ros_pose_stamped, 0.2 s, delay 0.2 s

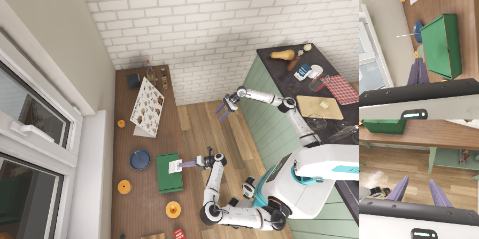R 631 -135 184, 15 52 -84, 82 -54 -19, 64. L 561 339 212, 62 60 -50, -36 -35 -87, 0. Base. Camera 369 555 1306, 35 -36 -87, -71 -71 0
right_pose: {position: {x: 0.6314, y: -0.1346, z: 0.1840}, orientation: {x: -0.855, y: -0.433, z: -0.195, w: 0.208}}
right_gripper: {position: 0.0641}
left_pose: {position: {x: 0.5610, y: 0.3394, z: 0.2122}, orientation: {x: -0.798, y: 0.337, z: -0.195, w: 0.460}}
left_gripper: {position: 0.0000}
base: {forward: 0.0000, left: 0.0000, turn_left: 0.000}

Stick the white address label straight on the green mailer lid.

right_pose: {position: {x: 0.6314, y: -0.1342, z: 0.1835}, orientation: {x: -0.855, y: -0.433, z: -0.194, w: 0.209}}
left_pose: {position: {x: 0.5986, y: 0.3760, z: 0.1798}, orientation: {x: -0.822, y: 0.273, z: -0.157, w: 0.474}}
base: {forward: -0.0001, left: 0.0000, turn_left: 0.000}
